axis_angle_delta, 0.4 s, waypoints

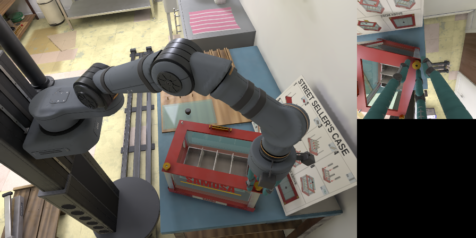R 632 -242 201, 0 0 -100, 58 -81 0, 37. Base. Camera 441 -501 875, -3 63 -77, 99 -8 -10

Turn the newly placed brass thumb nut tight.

position: -0.1 0.0 0.0; rotation: 0.01 -0.01 1.00 55.2
base: 0.0 0.0 0.0
